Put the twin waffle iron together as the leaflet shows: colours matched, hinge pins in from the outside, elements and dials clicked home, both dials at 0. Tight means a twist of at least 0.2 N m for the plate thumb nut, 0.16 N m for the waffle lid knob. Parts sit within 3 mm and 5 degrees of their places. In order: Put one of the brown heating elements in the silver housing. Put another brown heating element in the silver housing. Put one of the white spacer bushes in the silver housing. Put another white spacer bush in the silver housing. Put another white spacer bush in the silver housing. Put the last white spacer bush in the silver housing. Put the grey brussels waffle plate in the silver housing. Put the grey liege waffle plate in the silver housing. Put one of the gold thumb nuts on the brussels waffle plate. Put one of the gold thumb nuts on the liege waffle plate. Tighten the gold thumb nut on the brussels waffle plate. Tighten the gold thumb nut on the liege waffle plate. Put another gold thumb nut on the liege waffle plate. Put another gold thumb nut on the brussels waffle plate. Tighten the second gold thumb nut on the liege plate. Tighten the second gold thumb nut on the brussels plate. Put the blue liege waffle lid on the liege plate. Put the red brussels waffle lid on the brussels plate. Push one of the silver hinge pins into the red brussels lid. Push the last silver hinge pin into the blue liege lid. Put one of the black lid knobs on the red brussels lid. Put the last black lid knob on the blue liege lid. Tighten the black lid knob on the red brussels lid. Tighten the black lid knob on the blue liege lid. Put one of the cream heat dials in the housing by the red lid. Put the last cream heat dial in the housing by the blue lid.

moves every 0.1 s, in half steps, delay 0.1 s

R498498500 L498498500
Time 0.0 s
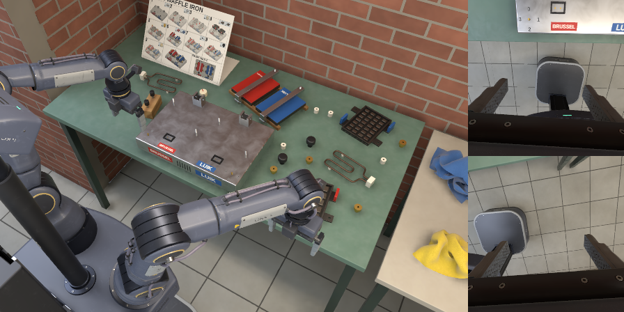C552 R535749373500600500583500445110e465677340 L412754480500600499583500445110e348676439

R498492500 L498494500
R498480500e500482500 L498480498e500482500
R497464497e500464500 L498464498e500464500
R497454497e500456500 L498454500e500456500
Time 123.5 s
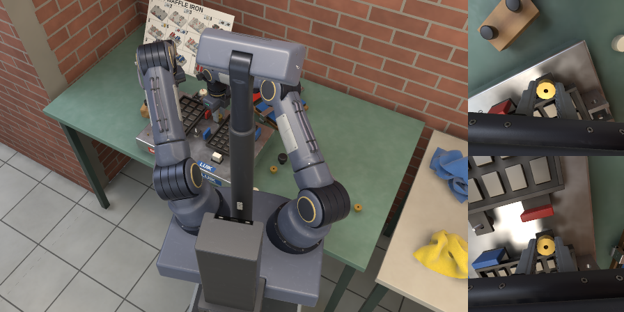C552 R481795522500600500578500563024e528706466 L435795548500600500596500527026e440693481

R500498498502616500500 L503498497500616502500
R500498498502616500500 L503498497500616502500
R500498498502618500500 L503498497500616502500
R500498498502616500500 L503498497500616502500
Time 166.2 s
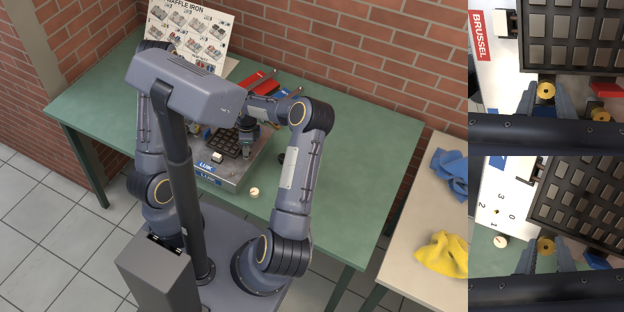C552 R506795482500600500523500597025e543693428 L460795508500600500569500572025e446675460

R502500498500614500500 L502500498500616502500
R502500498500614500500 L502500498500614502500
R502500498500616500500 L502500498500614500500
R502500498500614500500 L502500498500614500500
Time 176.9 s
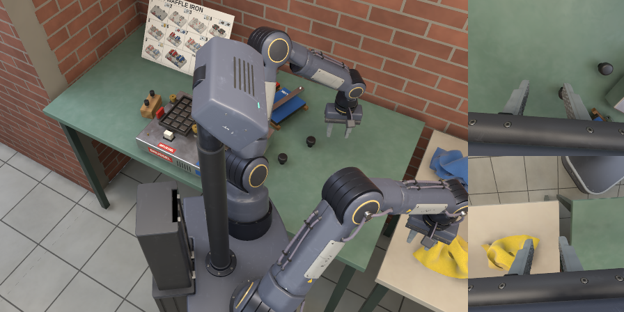C552 R623769381500600500412500547036e556677360 L580777488499600500400499493048e519673470

L440532587500414500500
L440532587502414500500
L443532586502414500500
L443532584500416498500
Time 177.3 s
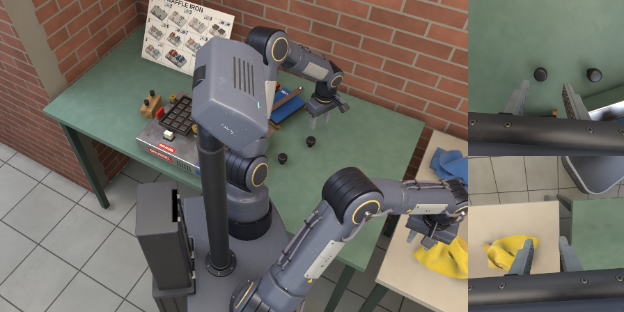C552 R623769381500600500412500547036e556677360 L567785508499600500426499433048e519676474

L443532586500416498500
L440532587502414500500
L440534587502414500500
L441534586502414500500
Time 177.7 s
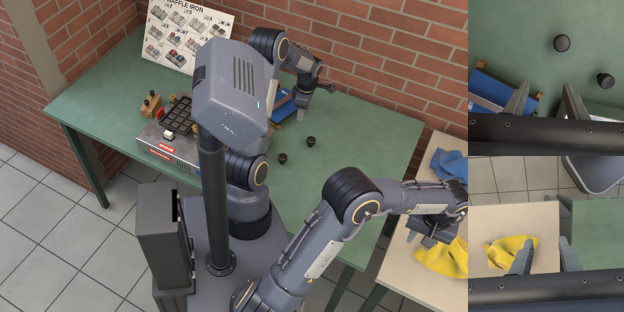C552 R623769381500600500412500547036e556677360 L555792527500600500480500402048e521682481

L440532587500414500500
L443532584500416498500
L444532582502418498500
L455524566502434500500
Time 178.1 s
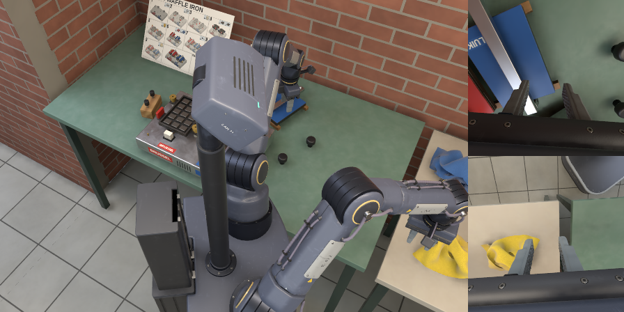C552 R623769381500600500412500547036e556677360 L543800545500600499543499410048e522692490

L465516548502452500500
L483506523502476500500
L493500505
L498498498
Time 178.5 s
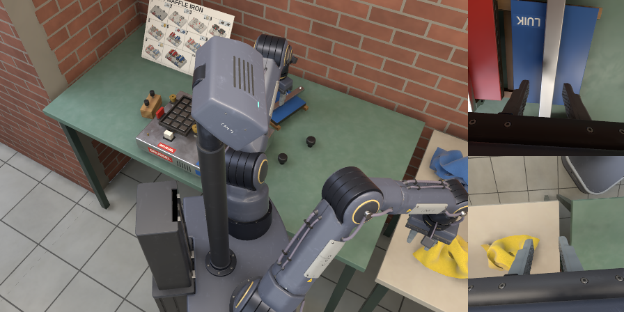C552 R623769381500600500412500547036e556677359 L537804554500600500568500427048e523696494

hold
L500500498
L503516495
L504534493500502498500
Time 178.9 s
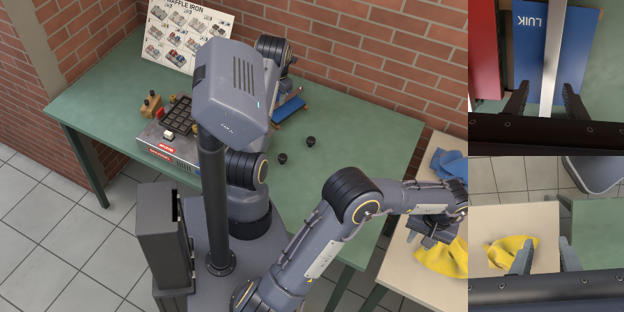C552 R623769381500600500412500547036e556677359 L537804554500600500568500426048e523697494

L503542495
L499538496
L501522496
hold
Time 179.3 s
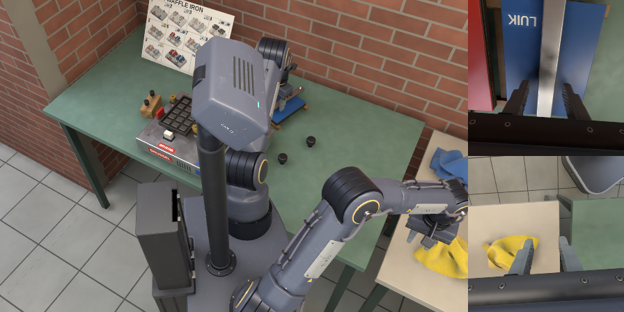C552 R623769381500600500412500547036e556677360 L538813554500600500567500426048e524701497

hold
hold
L500500498500500500460
L500500498500500500460
L500500498500500500460
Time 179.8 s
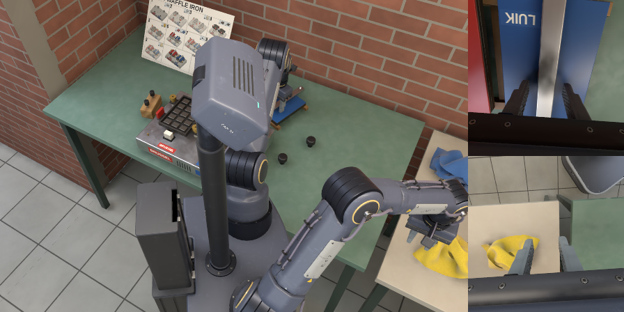C552 R623769381500600500412500547036e556677360 L538813554500600500567500426048e524701497

hold
L498498500500500500463
L498500498
hold
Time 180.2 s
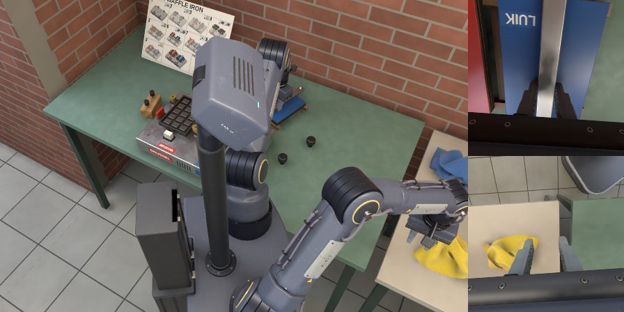C552 R623769381500600500412500547036e556677360 L538813554500600500567500426024e524701497

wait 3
L499472494500498500500
L501442486500494500500
L508412471502486498500
L510394453503478497500
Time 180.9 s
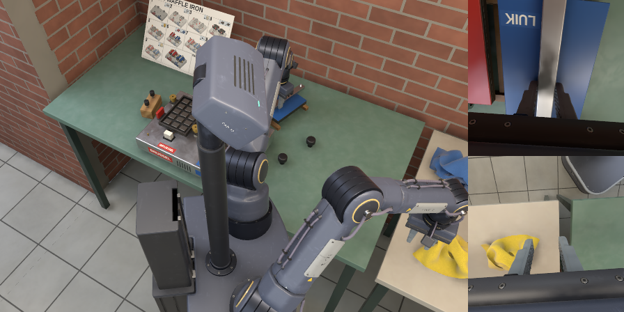C552 R623769381500600500412500547036e556677359 L538804550499600499571500430024e524694492

L515396440502472498500
L516406434502468498500
L519414430500466498500
L517416430500466498500
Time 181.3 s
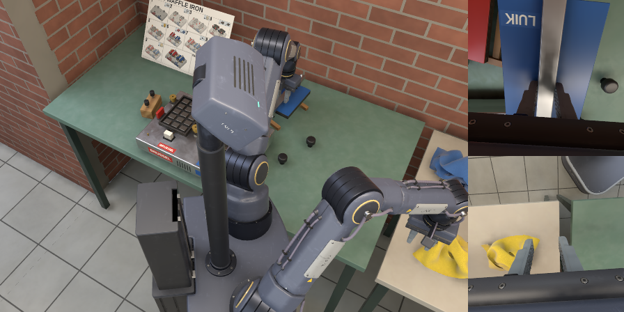C552 R623769381500600500412500547036e556677359 L542785537500600499585500448024e521679478

L514430442502472498500
L510446455502480498500
L505466477500490498500
hold
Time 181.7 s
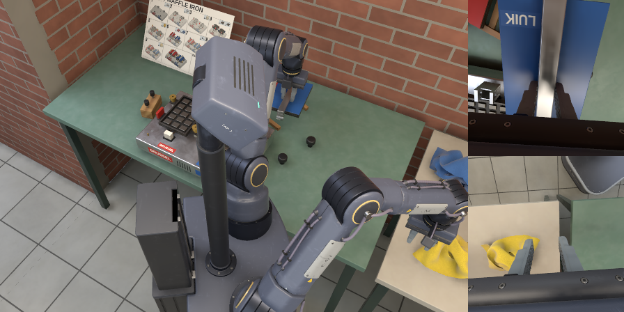C552 R623769381500600500412500547036e556677360 L545775527500600499593500462024e516672469

hold
hold
hold
L498490498504500499500 B496501497
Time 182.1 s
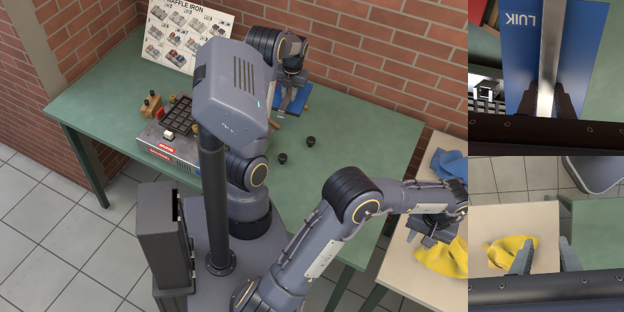C552 R623769381500600500412500547036e556677359 L545775528500600499592500462024e517672469

L498492498 B489503492
B481505487
B474507482
B467509478
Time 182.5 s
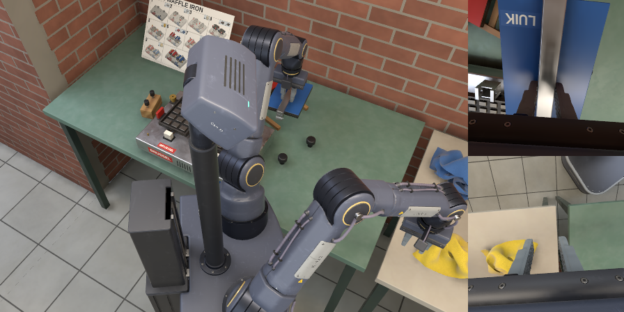C552 R616769377500600500413500550036e547677358 L543775527500600500591500459024e512672469

B459511473
B454512469
B448515464
B443517461
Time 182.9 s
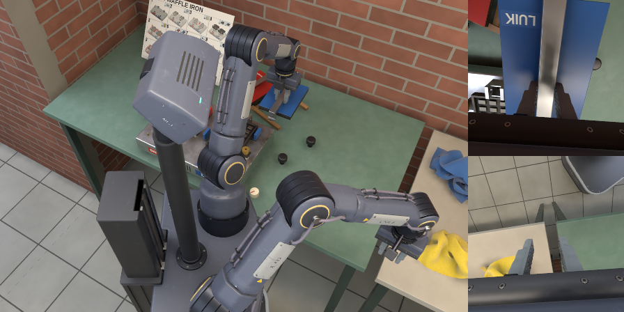C552 R595769369499600500418500558036e525677357 L537775525500600500587500450024e501672471

B440517459
B435519455
L497490497 B433520454
B431520453
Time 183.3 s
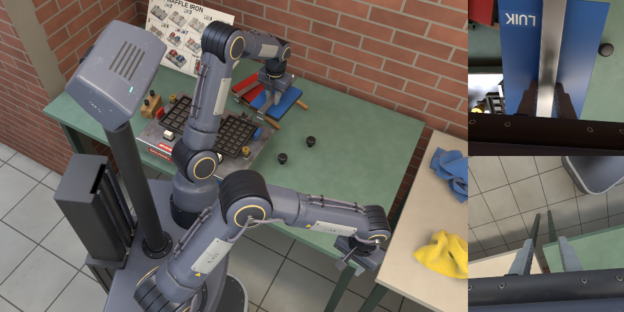C552 R566769362499600500427499568036e495677359 L528775524500600500580500439024e485672474

B432520454
B432520453
B433520453
B436519456
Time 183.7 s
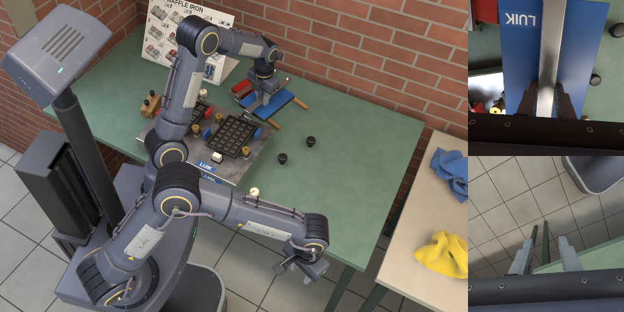C552 R534769358500600500437500577036e463677365 L518775524500600500570500429024e470672481

B436519456
B440517459
B446515464
B449514466
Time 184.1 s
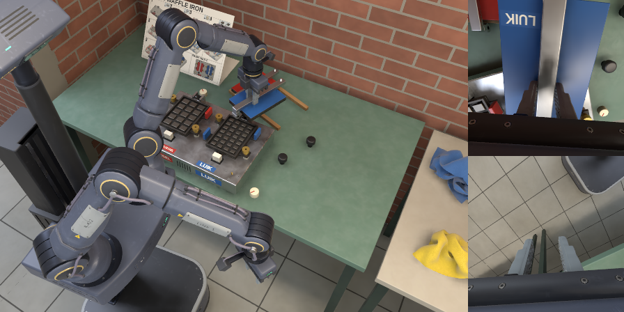C552 R505769358500600500447500585036e436677374 L510775525500600500561500421024e456672488

B457512470
B463511474
B471508480
B477506484
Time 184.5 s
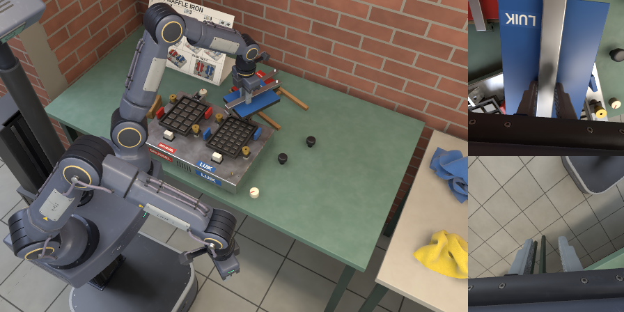C552 R487769361500600500454500589036e419677381 L505775526500600500555500416024e449672494

B484504489
B492502495
hold
hold
